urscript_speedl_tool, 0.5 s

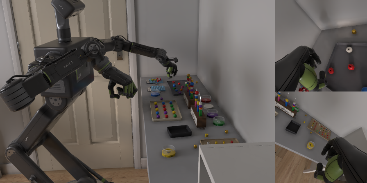R -72 421 1096, 1 100 1, 100 0 -9, 13, tips 17 27 106, 18 67 107, 7 44 74, -10 40 66, -21 39 60. L 216 625 2015, 4 100 9, -62 10 -78, 10, tips 17 -29 106, 18 -65 108, 6 -44 74, -10 -41 66, -21 -39 59. Base. Camera 660, -1 34 94, 100 4 0

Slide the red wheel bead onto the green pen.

speedl(in_tool([0.000, 0.000, 0.000, 0.00, 0.00, 0.00]), a=5) # right
rq_move(220) # right
set_thumb([0.000, 0.000, 0.000]) # right
set_index([0.000, 0.000, 0.000]) # right
set_middle([0.000, 0.000, 0.000]) # right
set_ring([0.000, 0.000, 0.000]) # right
set_little([0.000, 0.000, 0.000]) # right
speedl(in_tool([0.020, 0.005, -0.012, -0.14, 0.07, 0.83]), a=5) # left
rq_move(227) # left
set_thumb([0.000, 0.000, 0.000]) # left
set_index([0.000, 0.000, 0.000]) # left
set_middle([0.000, 0.000, 0.000]) # left
set_ring([0.000, 0.000, 0.000]) # left
set_little([0.000, 0.000, 0.000]) # left
set_base([0.000, 0.000, 0.000])
